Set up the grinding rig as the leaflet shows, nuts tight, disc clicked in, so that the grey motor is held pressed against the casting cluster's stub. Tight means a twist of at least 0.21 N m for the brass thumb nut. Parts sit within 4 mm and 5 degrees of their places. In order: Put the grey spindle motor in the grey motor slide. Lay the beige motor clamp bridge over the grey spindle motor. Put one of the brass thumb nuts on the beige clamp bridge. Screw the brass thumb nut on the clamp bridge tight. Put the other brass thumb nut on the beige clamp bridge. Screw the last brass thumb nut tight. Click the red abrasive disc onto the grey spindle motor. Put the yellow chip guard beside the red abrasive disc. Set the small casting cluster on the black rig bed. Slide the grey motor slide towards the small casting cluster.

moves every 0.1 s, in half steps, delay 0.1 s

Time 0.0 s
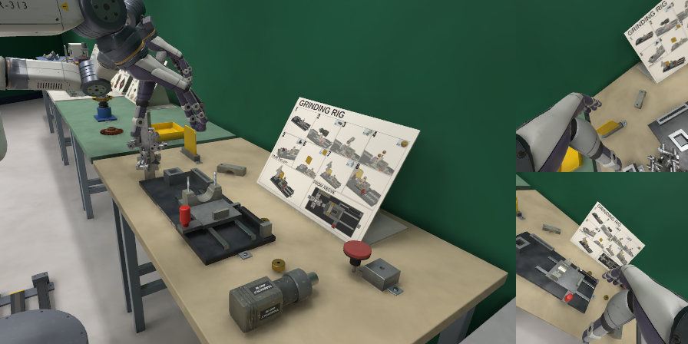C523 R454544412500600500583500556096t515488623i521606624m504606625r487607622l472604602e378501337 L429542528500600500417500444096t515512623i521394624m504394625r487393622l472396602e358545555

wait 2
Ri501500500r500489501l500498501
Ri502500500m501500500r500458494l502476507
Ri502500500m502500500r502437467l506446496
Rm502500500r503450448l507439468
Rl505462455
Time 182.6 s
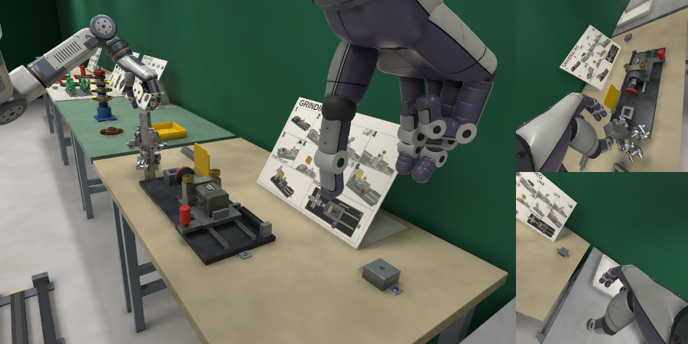C523 R519523312500600500587500549071t515504624i523590626m506590625r490541566l478539559e449459235 L413556506500600500401500513034t515476624i523427625m506427625r490459565l479461559e337546466

L500548500t500498501i500505500m500505500r500500501l500500501
L500532500
L500516500t499500501i500504500m500503501
Lt500497500i500505500m500504500
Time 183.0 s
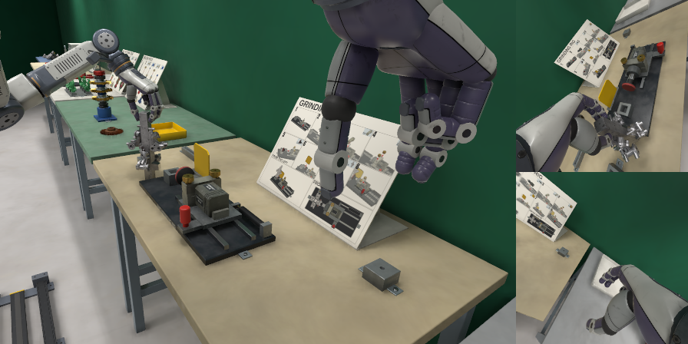C523 R519523312500600500587500549071t515504624i523590626m506590625r490541566l478539559e449459235 L413564506500600500401500513026t515473624i523432625m506433625r490460566l479461559e336549462

Lt500496500i500505500m500505500
Lt500496500i500505500m500505500
Lt500495498i500502499m500502499
Lt501486496i499505498m500505498r500500498l500500498
Lt502478492i499509497m499508496r500500497l501500497
Lt502478493i499510497m499510496
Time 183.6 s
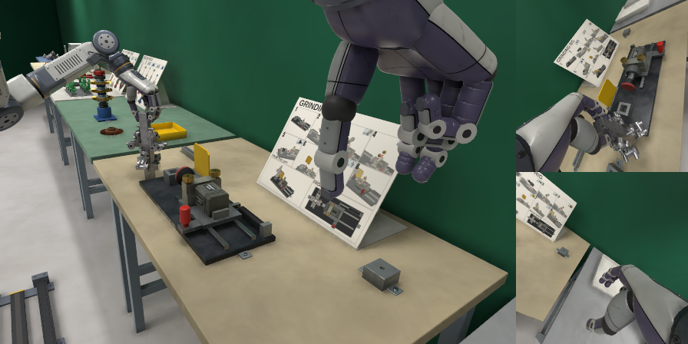C523 R519523312500600500587500549071t515504624i523590626m506590625r490541566l478539559e449459235 L413564506500600500401500513020t515471624i523436625m506436625r490460565l479461559e336550462

Li499511497m499511496r500500497l501499497
Lt502479493r500500497
Ll500500498
L500494500r500500497l500500498
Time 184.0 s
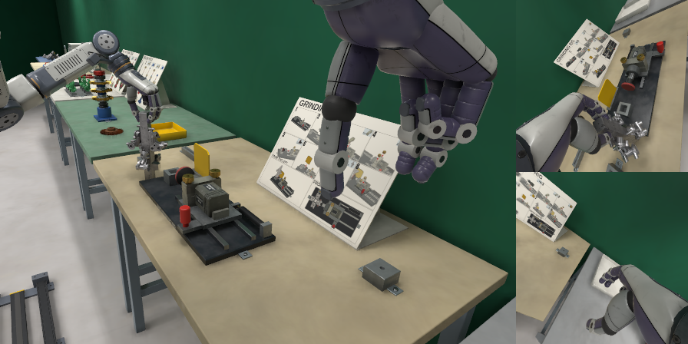C523 R519523312500600500587500549071t515504624i523590626m506590625r490541566l478539559e449459235 L413564506500600500401500513018t515470624i524436625m506436625r490460561l479460555e336550462

L500482500
L502468499500502500500m500511495r500499497l500499498
L507458496500508500500
L515454492500516500500
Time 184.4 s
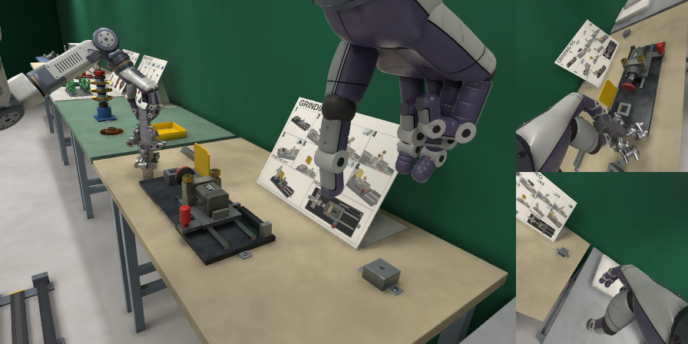C523 R519523313500600500587500549071t515504624i523590626m506590625r490541566l478539559e449459235 L413562506500600500401500513019t515470624i524436625m506436625r491460558l479460553e336549463

L524460487500526500500r499499499l500499499
L534462484500536500500
L544462480500546500500
L550458478499554498500r500499499
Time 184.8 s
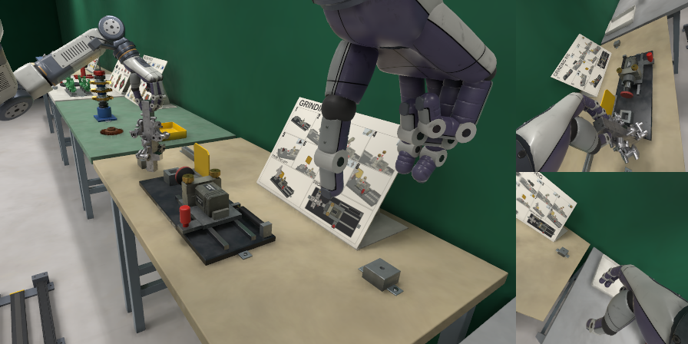C523 R519523313500600500587500549071t515504624i523590626m506590625r490541566l478539559e449459235 L418554503499600500405499531018t515470624i524436625m507436625r490458557l478458552e340543470

L551454474499558498500
L548456476499554498500
L541460480500546500500
L531468484500536500500
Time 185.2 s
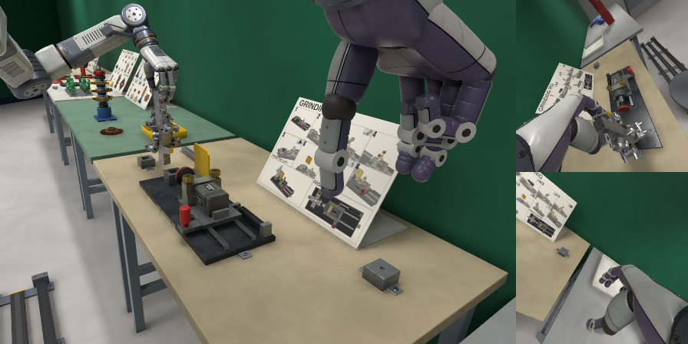C523 R519523313500600499587500549071t515504624i523590626m506590625r490541566l478539559e449459235 L428546499500600500424500565018t515470624i524436625m507436625r490458556l478458551e348531481

L524476487500528500500
L516488491499520498500
L512500492499514498500
L509512495499508498500
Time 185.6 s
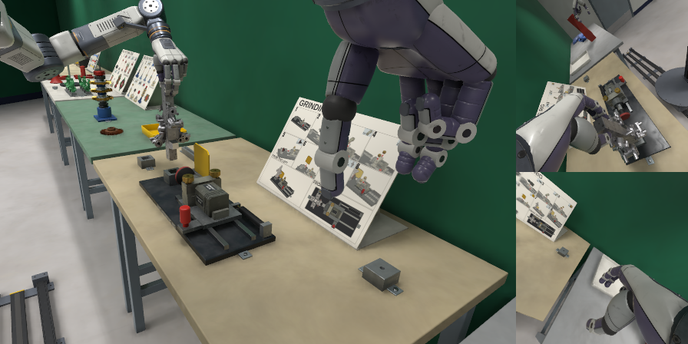C523 R519523313500600499587500549071t515504624i523590626m506590625r490541566l478539559e449459235 L434542496500600500440500580018t515470624i524436625m507436625r490458556l478458551e355523486

L505520496502504499500
L502524499
L499520498
L499512498
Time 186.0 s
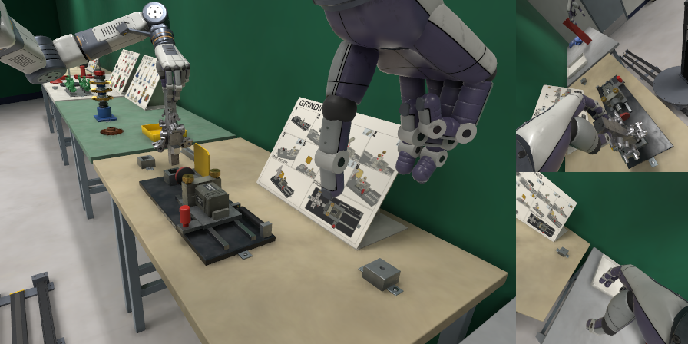C523 R519523313500600500587500549071t515504624i523590626m506590625r490541566l478539559e449459235 L435547496500600500444500583018t515470624i524436625m507436625r490458556l478458551e356524485

L499502498500500500500
hold
hold
hold
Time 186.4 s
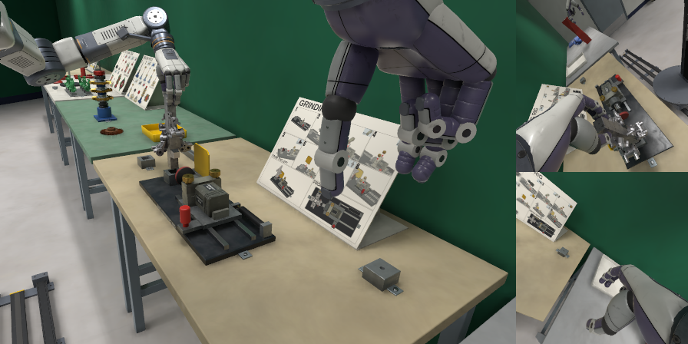C523 R519523313500600500587500549071t515504624i523590626m506590625r490541566l478539559e449459235 L435549496500600500444500583018t515470624i524436625m507436625r490458556l478458551e355525485

hold
hold
hold
L500496497
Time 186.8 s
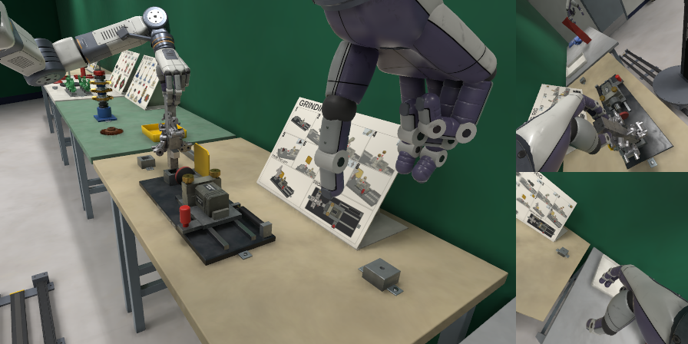C523 R519523313500600500587500549071t515504624i523590626m506590625r490541566l478539559e449459235 L435549496500600500444500583018t515470624i524436625m507436625r490458556l478458551e355525485

L500498497
L499502496
L499504496499500498500
L500504497
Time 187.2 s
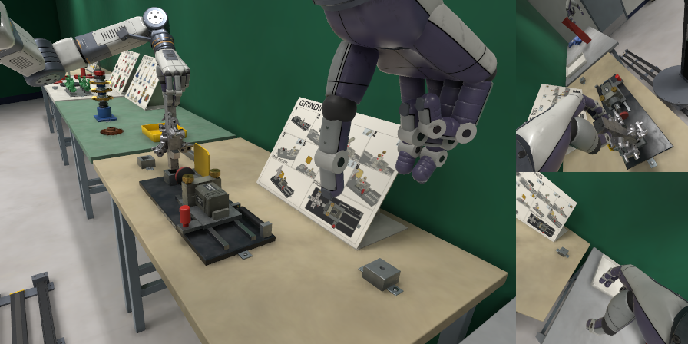C523 R519523313500600500587500549071t515504624i523590626m506590625r490541566l478539559e449459235 L435549495500600500444500583018t515470624i524436625m507436625r490458556l478458551e355526485

L502504499t503479493i498511496
L500506500
L499506498
L499506498
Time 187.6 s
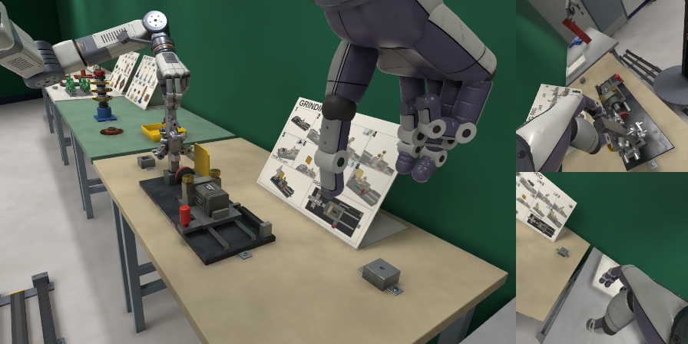C523 R519523313500600500587500549071t515504624i523590626m506590625r490541566l478539559e449459235 L435551495501600499444501583018t516470624i524436625m507436625r490458556l478458551e355527484

L499506498
L499506498
L500506497
L500506497
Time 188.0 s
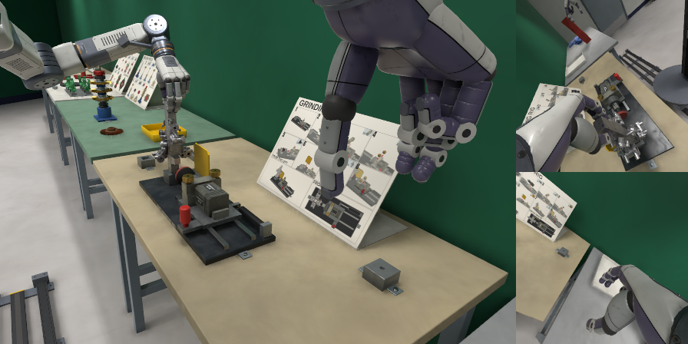C523 R519523313500600500587500549071t515504624i523590626m506590625r490541566l478539559e449459235 L435554495501600499444501583018t516470624i523436625m507436625r490458556l478458551e355528484

L499506498
L500506500
L500506500
L502506499
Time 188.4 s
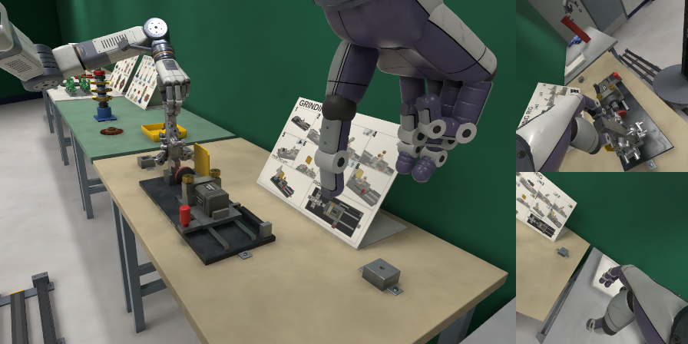C523 R519523313500600500587500549071t515504624i523590626m506590625r490541566l478539559e449459235 L435556495501600500444501583018t516470624i523436625m507436625r490458556l478458551e354529483

L500506497
L499506498
L499506498
L499506498
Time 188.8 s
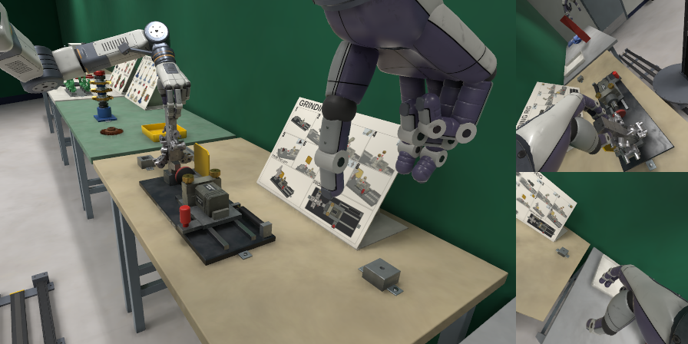C523 R519523313500600500587500549071t515504624i523590626m506590625r490541566l478539559e449459235 L435558495501600500444501583018t516470624i523436625m507436625r490458556l478458551e354530483

L499506498
L499504498
hold
hold
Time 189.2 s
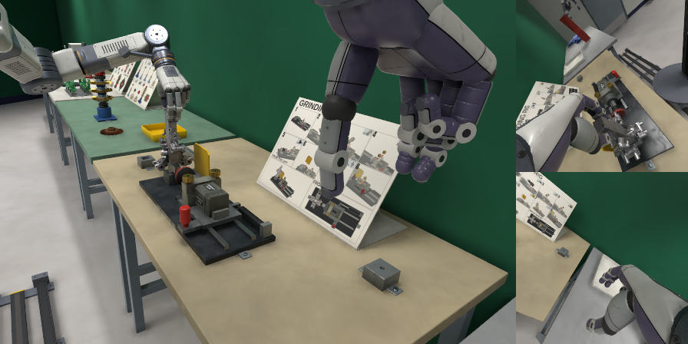C523 R519523313500600500587500549071t515504624i523590626m506590625r490541566l478539559e449459235 L435560495501600500443501582018t516470624i523436625m507436625r490458556l478458551e354531483

L502500499t501489497i499506499m500505498
Lt500499500i500500501m500501500
L500500500t500502500i500498500m500498500
Lt500504500i500496500m500496500
Lt500509499i500490499m500490499r500501502l500501501
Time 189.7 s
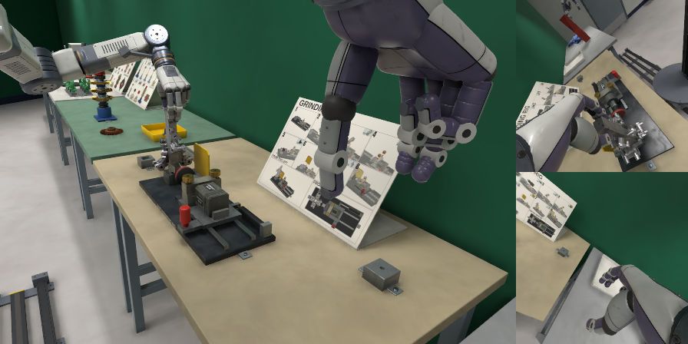C523 R519523312500600500587500549071t515504624i523590626m506590625r490541566l478539559e449459235 L435560495501600500444501583022t516472624i524435626m507435626r490458556l478458551e354531483

Lt500509500m500491500r500503503l500502504
Lt500506500i500495500r500501506l500501503
Lm500499500r500501504l501501506
Lr500500503
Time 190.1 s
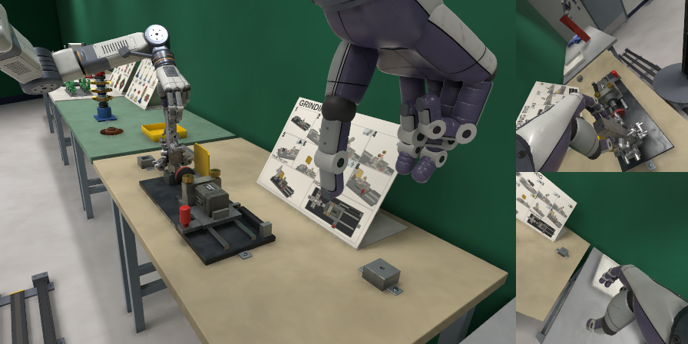C523 R519523312500600500587500549071t515504624i523590626m506590625r490541566l478539559e449459235 L435560495501600500444501583040t516481624i524426625m507426625r490460560l478460554e354531482

Lr500500502l501501504
Lr500500502
Lr500500502
Lr500500502
Lr500500502
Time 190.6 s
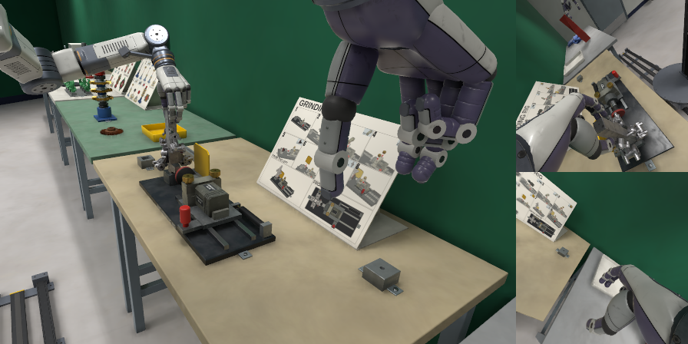C523 R519523312500600500587500549071t515504624i523590626m506590625r490541566l478539559e449459235 L435560495501600499444501583040t516481624i524426626m507426625r490460565l479461559e354531482

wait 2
R502500496
R504502489503502500500
R506504479506504500500
R506508471507506502500 L500500500
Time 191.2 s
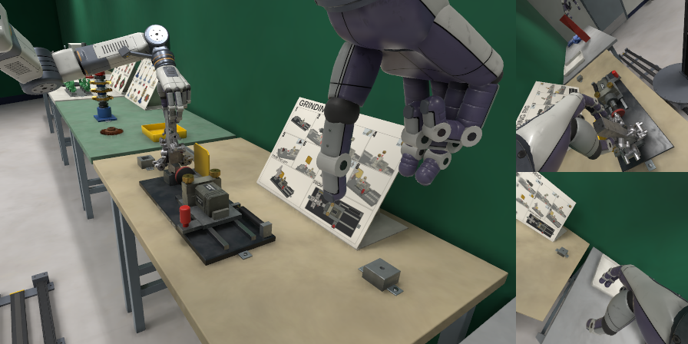C523 R520524311500600501588499548071t515504624i523590626m506590625r490541566l478539559e449460234 L435560495501600499444501583040t516481624i524426626m507426625r490460566l479461560e354531482

R508512464507508502500e483530478
R508516461510508502500e480536475
R508520461511506504500e481550472
R508528464515506505500e482564470
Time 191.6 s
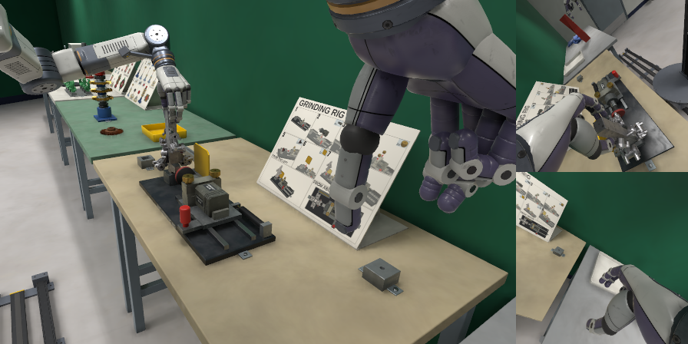C523 R521526304499600507590498544071t515504624i523590626m506590625r490541566l478539559e445467229 L435560495501600499444501583040t516481624i524426626m507426625r490460566l479461560e354531482

R506538468517506507500e483572472
R505548475519504507500
R504556489519500507500e493590483
R501562510521494508500e502598490
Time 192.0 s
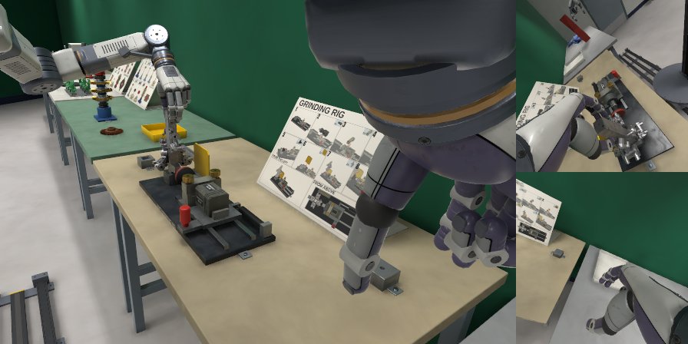C523 R523535298495598520591497540071t515504624i523590626m506590625r490541566l478539559e442482223 L435560495501600499444501583040t516481624i524426626m507426625r490460566l479461560e354531482

R499564530521490508500e508604501
R495570552524486509500e520608514
R495566579524482509500e532608528 Le497496503
R490562604522476507500e543608543
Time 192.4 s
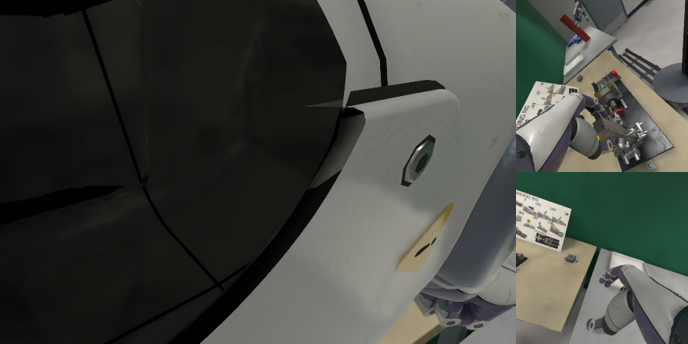C523 R522548306486593535588495547071t515504624i523590626m506590625r490541566l478539559e444503224 L435560495501600499444501583040t516481624i524426626m507426625r490460566l479461560e354531482

R486552627522468504500e553600557
R478542644521464503500e561588569
R469528662518460500500e570576583
R457516673514454495500e574560594
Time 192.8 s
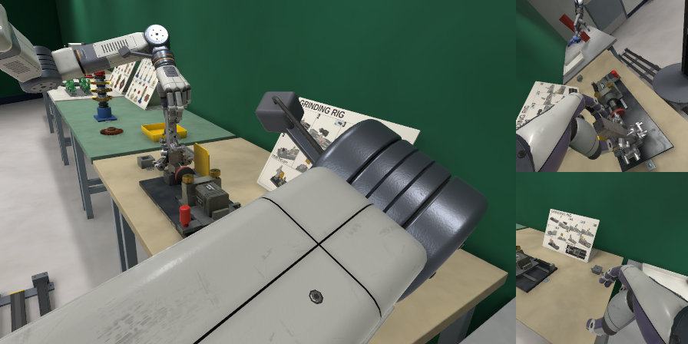C523 R517558334473586544575490565071t515504624i523590626m506590625r490541566l478539559e454525235 L435560495501600500444501583040t516481624i524426626m507426625r490460566l479461560e354530483

R446504678513450491500e577544606
R433494678511448488500e576530614
R425486672508448485500e574512618
R416482662505446482500e573494622
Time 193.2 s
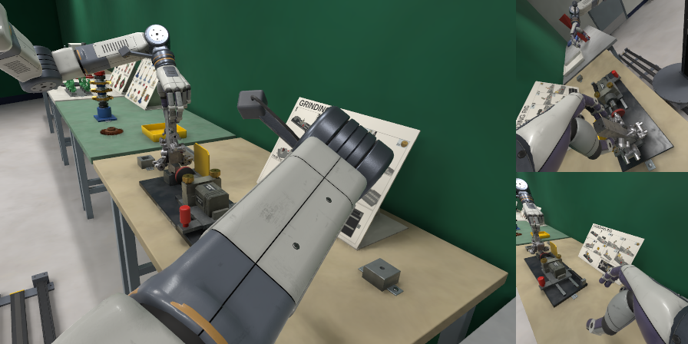C523 R505559371463584539546480587071t515504624i523590626m506590625r490541566l478539559e470535257 L435560495501600500444501583040t516481624i524426626m507426625r490460566l479461560e354530483

R409480648502446477500e565480623
R405482631499448474500e556468621
R404484616498450473500e546458616
R409490596495452473500e537452609
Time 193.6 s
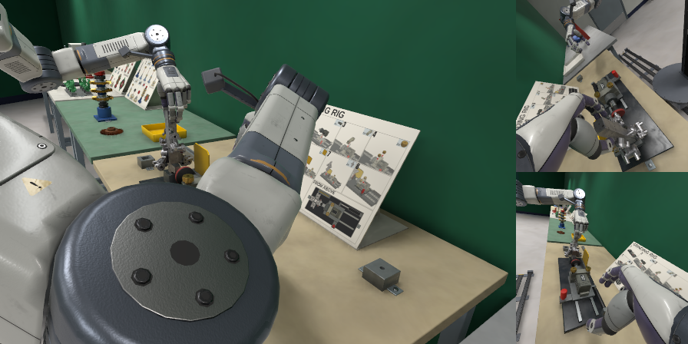C523 R486555400465590525505475597071t515504624i523590626m506590625r490541566l478539559e484531283 L435560495501600500444501583040t516481624i524426626m507426625r490460566l479461560e354530483

R415494579493456471500e529446603
R423500564493460471500e519444592
R433504551492464473500e511446583
R441506541493466474500e506446577
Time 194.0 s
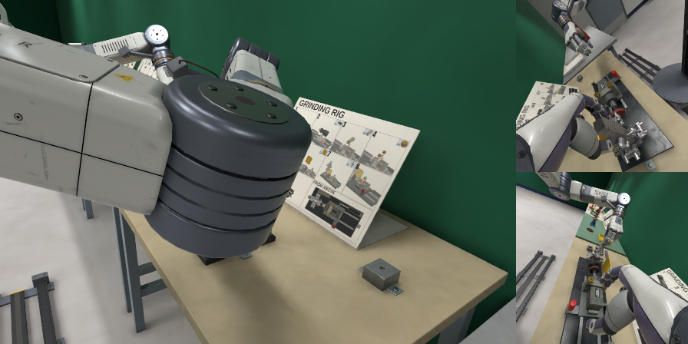C523 R469555416478597511470483594071t515504624i523590626m506590625r490541566l478539559e490520305 L435560495501600500444501583040t516481624i524426626m507426625r490460566l479461560e354530483

R451508532493470477500e501452565
R462508523493476480500e498460555
R469508516494480481500e497464542
R478506511495484486500e496472535
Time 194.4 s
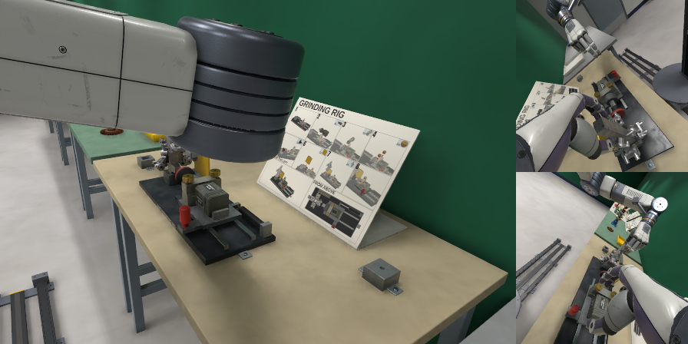C523 R460557422493600502450494586071t515504624i523590626m506590625r490541566l478539559e491510319 L435560495501600500444501583040t516481624i524426626m507426625r490460566l479461560e354530483

R485506508496490490500e497480521
R493504504498494494500
hold
hold
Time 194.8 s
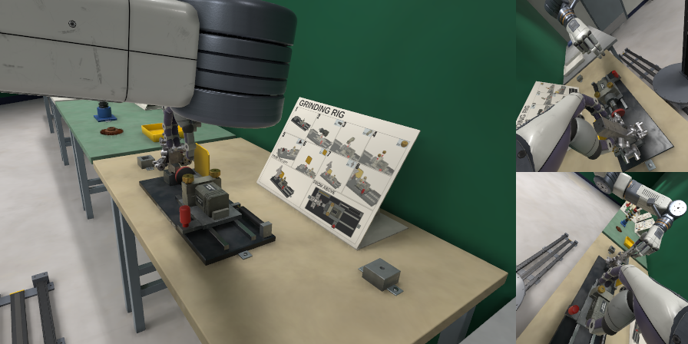C523 R458558423500600500444500583071t515504624i523590626m506590625r490541566l478539559e490506325 L435560495501600500444501583040t516481624i524426626m507426625r490460566l479461560e354530483

R502510499t500506500i500496500m500495500 L500488500
R500522500t500513500i500489500m500488500 L500472500
R500544500t500512500i500489500m500488500 L500448500
R500562500t500504500i500499500m500498500 L500430500
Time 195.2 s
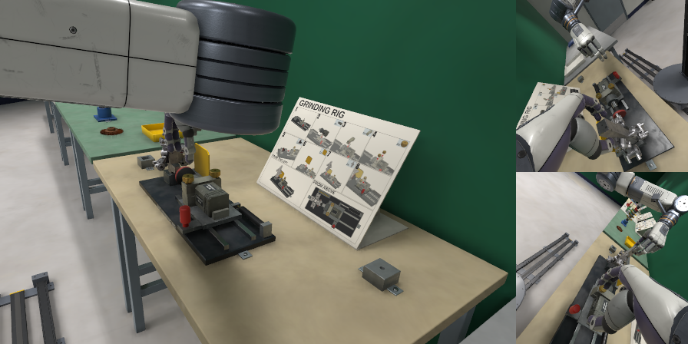C523 R458561423500600500444500583055t515512624i523582626m506582626r490541566l478539559e490507325 L435556495501600499444501583040t516481624i524426626m507426625r490460566l479461560e354529483

R502578499t501517498i500493499m500492498r500500498l501500499 L501412502
R502584499502502499500t500504500i500496500m500496499r500499500l501500500e490540501 L500404500e501432523
R500576500t501520496i499487498m500487497r500500498l500500498e491534502 L500410500e500428521
R500562500t500493501i501500500m500502501r500500501l500500501e490530504 L500422500e503448516
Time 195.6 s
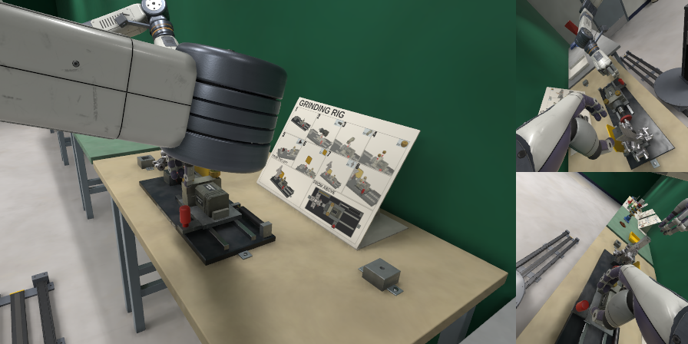C523 R458577423500600500444500583036t515523624i523575625m506574624r490540565l479539559e488515325 L435538495501600500444500583040t516481624i524426626m507426625r490460566l479461560e355520487

R500544500i501503500r500500501 L500446500
R500526500 L500466500
R500512500 L500486500
hold
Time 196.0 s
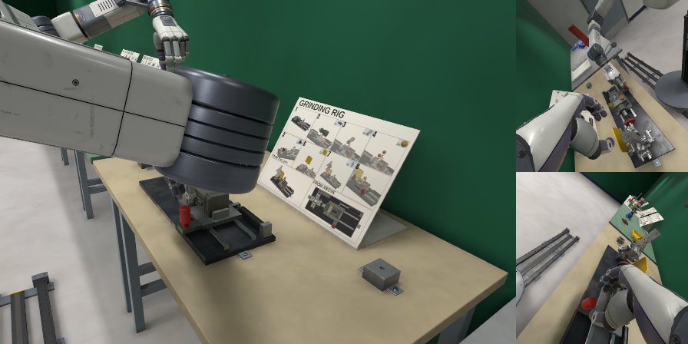C523 R458585423500600500445500583043t515518624i524576625m506576625r490540566l479539560e487521326 L435528495501600500444501583040t516481624i524426626m507426625r490460566l479461560e356513489

hold
hold
R499510498t500504500i499499500m500499500
R499522498498498501500t500510499i499496500m500496499r500500499l500500499
R499538498t500505499i500499500m500498499r499500500
